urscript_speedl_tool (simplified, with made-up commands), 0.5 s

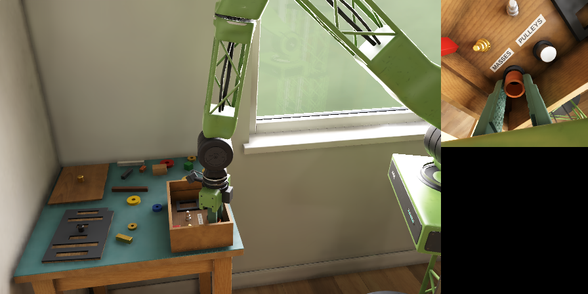R -15 648 798, 0 100 0, 35 0 94, 29. Base. Camera 681, 0 45 89, 100 0 0

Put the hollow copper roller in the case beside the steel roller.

speedl(in_tool([0.000, 0.000, 0.011, 0.00, 0.00, 0.00]), a=5)
rq_move(209)
set_base([0.000, 0.000, 0.000])
